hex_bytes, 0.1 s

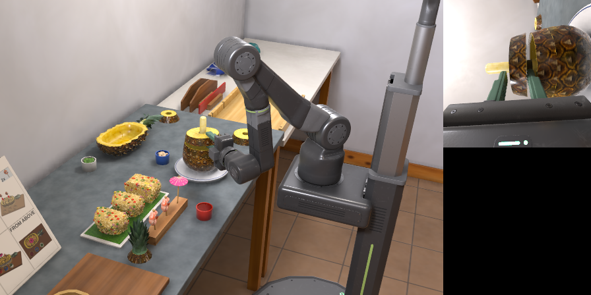R -8 807 1572, -49 1 87, 1 100 -1, 33. Base. Camera 1807, 2 47 88, 100 -4 0

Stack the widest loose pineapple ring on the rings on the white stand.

8068067E9800800800A11800800800
